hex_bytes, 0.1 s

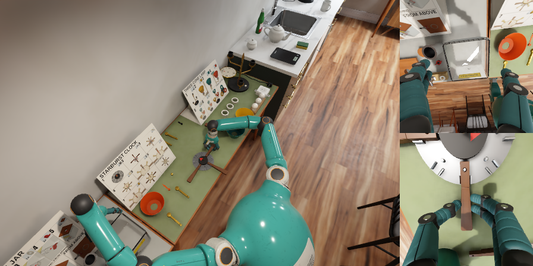R 75 1278 843, -1 100 -1, -86 -1 50, 16, tips 0 -18 146, 12 15 147, -12 16 147. L -402 1006 278, 0 100 0, 68 0 73, 126, tips 0 75 145, 12 -74 147, -12 -74 147. Base. Camera 1298, 0 80 60, 100 0 0

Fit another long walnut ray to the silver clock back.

8018017B2800800800D228007E9802800814801800814801800800800800800800000800800800800800800800800800800800800
